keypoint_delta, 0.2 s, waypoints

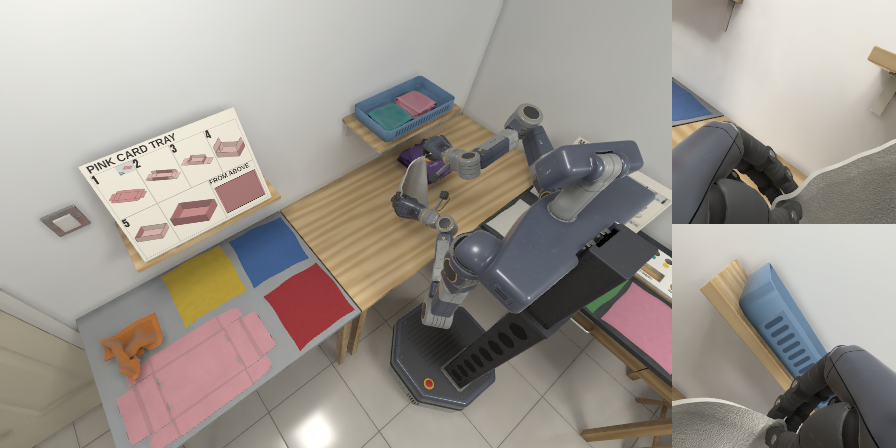R 358 868 943, 2 84 54, -55 -44 71, 0, tips 16 40 123, 20 55 127, 4 52 124, -12 48 122, -28 50 109. L 283 1024 876, -10 43 90, 99 17 2, 0, tips 16 -41 123, 21 -57 125, 5 -56 124, -13 -53 122, -27 -54 109. Base. Camera 1225, 2 81 58, 100 -2 0

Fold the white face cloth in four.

R506504501487506492486506492t501514494i499488496m500498499r500500500l500500500 L483493487509506496519506499t501490496i500508497m500503499r500500500l500500500 B500500500
